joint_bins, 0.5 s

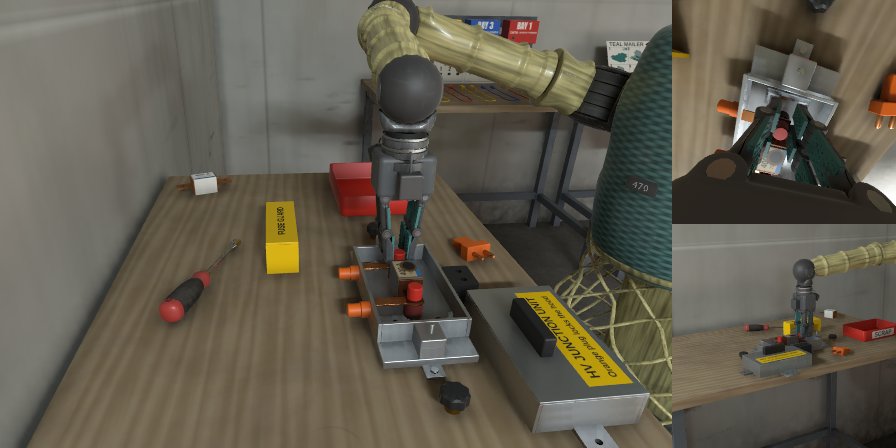R joints 110 28 74 97 -73 -82 -6, 749 -12 61, 0 0 -100, -95 32 0, 18. Torso joints 493. Base. Camera 1116 522 409, -40 -80 -44, -90 44 2

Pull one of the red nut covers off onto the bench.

134 133 133 126 133 119 123 20 129 128 128 128
